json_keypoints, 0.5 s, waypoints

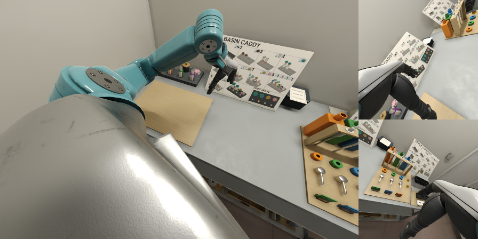R 460 -391 263, 0 -1 -100, 100 0 0, 96, tips 15 -12 123, 21 106 124, 4 106 125. L 456 280 223, 0 0 -100, -100 0 0, 96, tips 15 12 123, 21 -106 124, 4 -106 126. Base. Camera 106 59 538, 32 47 -82, 83 -56 0
{"right": {"points": [460.1, -390.7, 382.6, 402.3, -391.4, 262.5, 518.3, -391.3, 262.7], "thumb": [15.0, -12.0, 123.1], "index": [21.2, 105.6, 124.3], "middle": [4.0, 106.3, 125.3]}, "left": {"points": [456.2, 279.6, 342.5, 397.8, 279.5, 222.7, 513.8, 279.8, 222.3], "thumb": [14.8, 12.1, 122.7], "index": [21.0, -105.5, 124.3], "middle": [4.2, -105.8, 125.5]}, "base": [0.0, 0.0, 0.000]}

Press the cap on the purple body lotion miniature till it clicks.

{"done": true}
